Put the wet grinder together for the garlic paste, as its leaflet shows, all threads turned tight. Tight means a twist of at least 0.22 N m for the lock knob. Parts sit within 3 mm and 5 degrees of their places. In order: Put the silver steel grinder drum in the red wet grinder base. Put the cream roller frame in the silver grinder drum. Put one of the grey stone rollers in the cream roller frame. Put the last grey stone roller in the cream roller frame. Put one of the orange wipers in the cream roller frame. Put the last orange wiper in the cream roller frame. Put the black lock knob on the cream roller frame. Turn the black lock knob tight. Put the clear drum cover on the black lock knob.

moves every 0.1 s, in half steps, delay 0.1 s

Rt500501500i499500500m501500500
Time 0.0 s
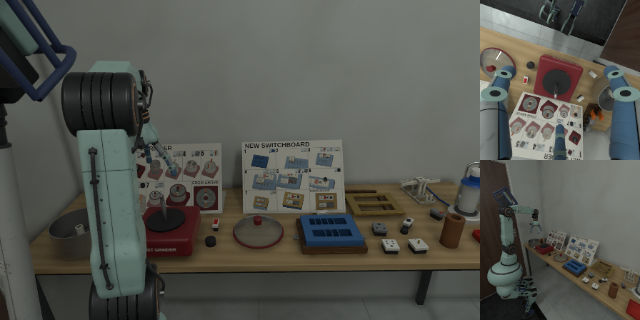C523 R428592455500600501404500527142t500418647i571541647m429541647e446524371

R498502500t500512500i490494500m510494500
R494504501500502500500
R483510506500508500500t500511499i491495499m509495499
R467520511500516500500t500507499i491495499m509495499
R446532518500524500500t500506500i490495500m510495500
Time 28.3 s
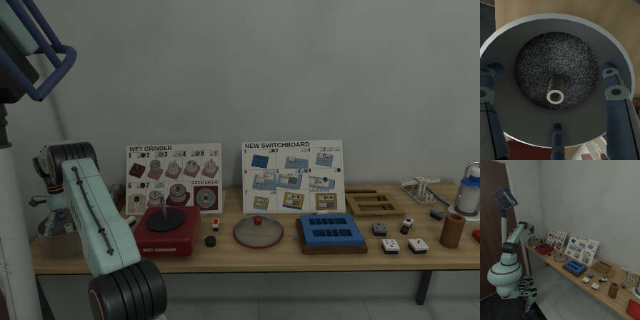C523 R332659487500600501528499596142t500408638i573535649m428535649e390572427

Ri521527469m479527469
Ri521528469m479527469
Rt500467470i521528469m479527469
Rt500466470i521528469m479528469
Ri521528469m479528469
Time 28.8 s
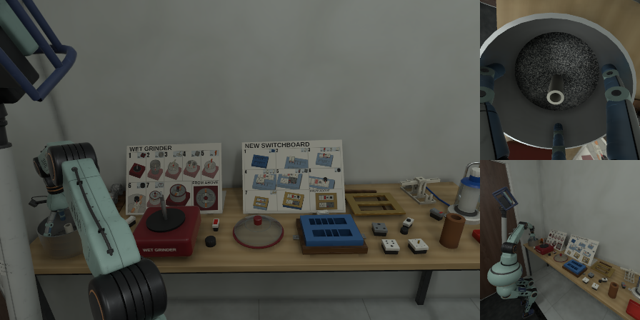C523 R332659487500600500528500596142t500408638i571538649m429537649e390573428

Ri521527469m479528469
Ri522526469m479527469
Ri522526469m479527469
Ri522525469m478526469
Rt500465469i522525469m478526469
Ri522525469m478526469
Ri523525469m478526469
Ri523525469m478525469
Ri523525469m477525469
Ri523525469m477525469
Rt500465469i523525469m477524469
Ri523525469m477524469
Rt500464468i523525469m477524469
Ri523524469m477524469
Ri523524469m477524469
Ri523524469m477524469
Rt500464468i523524469m477524469
Ri523524469m476524469
Ri523524469m476523469
Ri523524469m476523469
Rt500464467i523524469m476523469
Ri523524469m476523469
Rt500464467i523524469m476523469
Rt500463467i523524469m476523469
Ri523524469m476523469
Ri523524469m476523469
Ri523524469m476523469
Ri523524469m476523469
Rt500463467i523523469m476522469
Ri523523469m476522469
Ri524523469m476522469
Ri524523469m476522469
Ri524523469m476522469
Ri524523469m476522469
Rt500463467i524523469m475522469
Ri524523469m475522469
Ri524523469m475522469
Ri524523470m475522470
Ri524523470m475522470
Ri524523470m475522470
Ri524523469m475522469
Ri524523469m475522469
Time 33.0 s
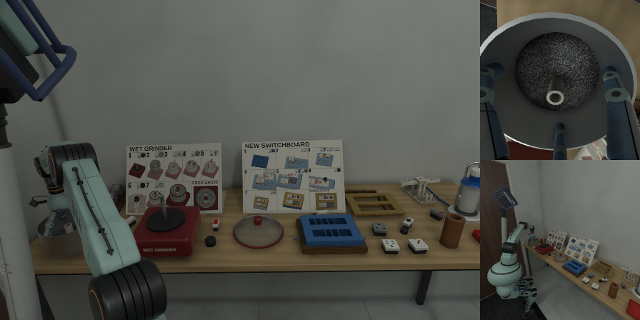C523 R332659487500600500528500596142t500407637i569540649m431540649e390573428

Rt500464467i524523469m475522469
Rt500464467i524523469m475522469
Rt500464467i524523469m475522469
Ri524523469m475522469
Rt500464467i524523469m475522469
Ri524523469m475522469
Rt500464467i524523469m475522469
Ri524523469m475522469
Rt500464467i524523469m475522469
Ri524522469m475522469
Rt500464467i524522469m475522469
Ri524522469m475522469
Rt500464467i524522469m475522469
Ri524522469m475522469
Rt500464467i524522469m475522469
Rt500472480i518519477m482519477
Rt500473482
Rt500475483
Rt500478484i522519481m478518481
Rt500478482i527520481m474519481
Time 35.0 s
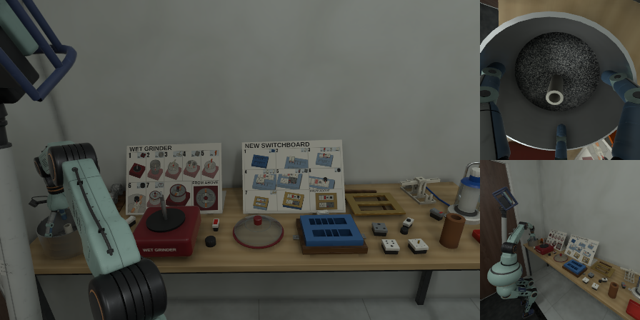C523 R332660487500600499528501596142t500407641i563541643m436541643e390573428

Rt500479484i529520481m472520481
Rt500481486i531521479m469520480
Rt500483489i534521478m467520479
Ri536519476m464518477
Rt500484490i537517474m464516475
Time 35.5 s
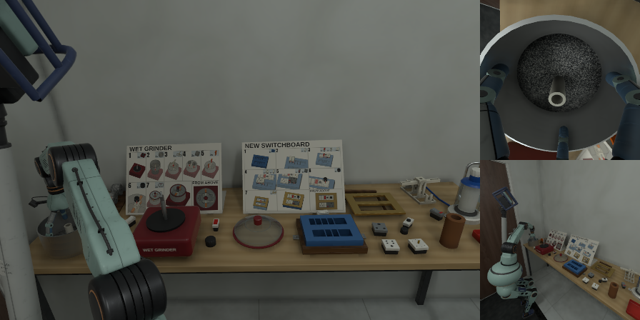C523 R331660486499600498528502596142t500411642i566548643m434548642e390574428

Rt500486491i538515471m462515473
Rt500486492i540515467m461515471
Rt500487492i540513466m460514466
Rt500489494i539512468m459514465
Ri538510469m460513466
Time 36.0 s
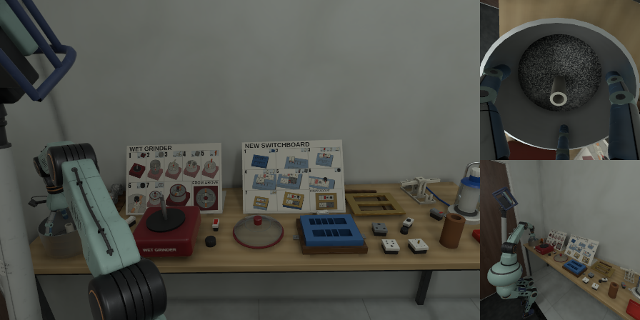C523 R331659487500600499528501596142t500413641i566549647m433549647e390573428

Rt500491496i537509470m461511467
Rt500493497i535509472m463511469
Rt500494498i532510473m466512471
Rt500494498i529510474m468510472
R502498502t500495499i527509476m470509474
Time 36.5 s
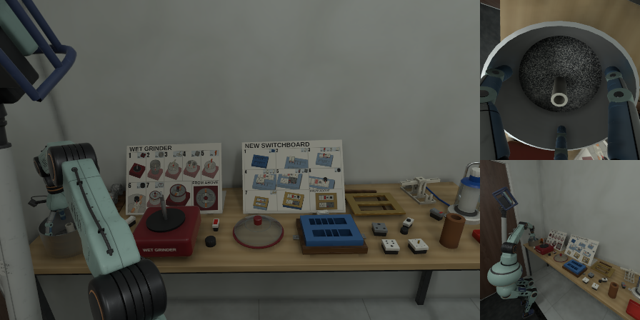C523 R331659486499600499528501596142t500415642i571544648m428546647e390573428

R502494502t500496499i525507477m471508475
R500484502t500496499i523505478m475508476
R500474502i522504479m478507478
R500472502m481506480
R500478502t500495498m483506480
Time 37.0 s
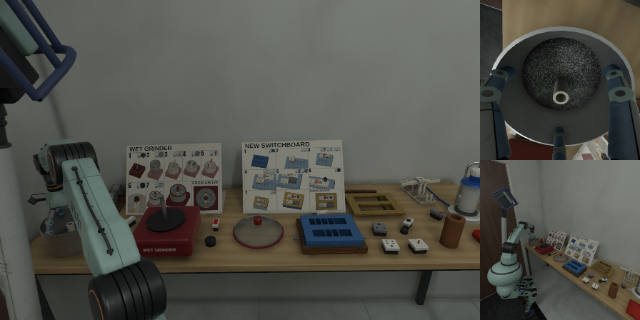C523 R331656487500600499528501596142t500419645i573540646m423542646e391572428

Ri521510483m483507480
R500492500i521511486m484507481
Rt500493497i521511487
Ri522512487m483509488
Ri523513488m482511489
Rt500494498i523514487m481512489
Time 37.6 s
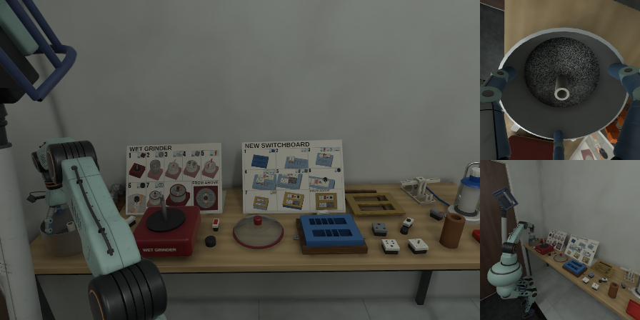C523 R332655487500600500528500596142t500420645i576539638m424541638e391571427

Rt500493498i523515486
Ri523516484m480511489
Rt500491497i524516483m479511488
Rt500490496i524516481m479511487
Rt500489496i525516480m478511486
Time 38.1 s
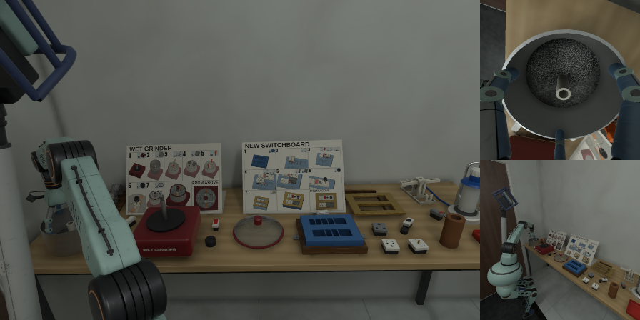C523 R331654487500600500528500596142t500424646i576542643m424544641e391571427

Rt500488496i525516479m478511485
Ri526516478m478511484
Rt500487495i527517476
Rt500486495i527517475m477511482
Rt500485494i528517473
Rm476511481
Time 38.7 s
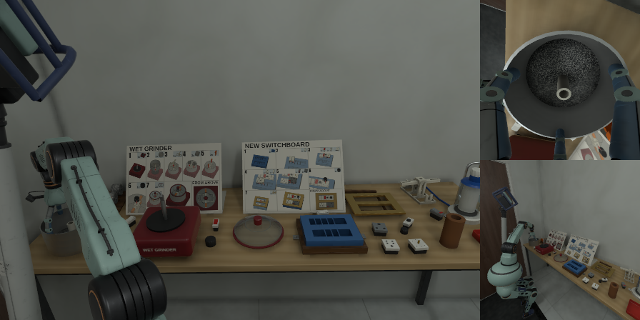C523 R331654486500600500528500596142t500424647i576543645m423545643e391571427

Rt500484493i529518470m476512480
Ri528518471
Rt500483493i526517473m475512480
Rt500482493i524516474m475512479
Ri522515476m474512479
Rt500482492i521514477m474513478
Rt500482492i518513478
Rt500481492i516512480m474514478
Ri515511480m473514477
Rm473515477
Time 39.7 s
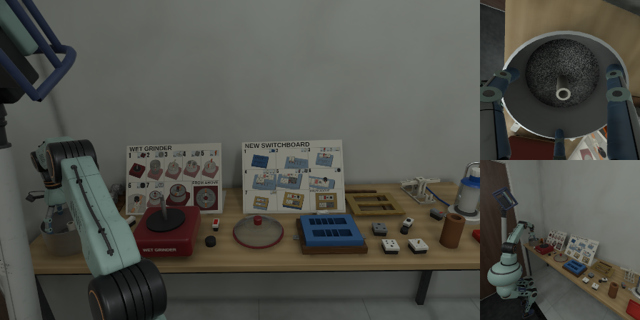C523 R331654487499600501527499596142t500424645i574543647m422544642e391570427

Rm474515476
Rt500482492i518510484m475517474
Ri520511487
Ri521510488m475518472
Ri522511488m477517474
Ri523511488m480516476
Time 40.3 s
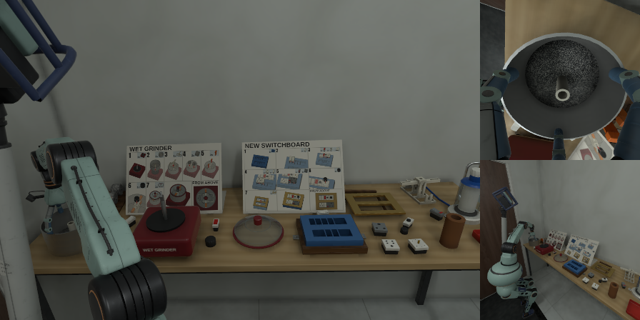C523 R331654487500600500528500596142t500423645i572544639m421543644e391571427

Ri525512488m482515478
Ri525512486m484514479
Ri526513484m486512480
Rm487510481
Rt500482493i526514481m486510481
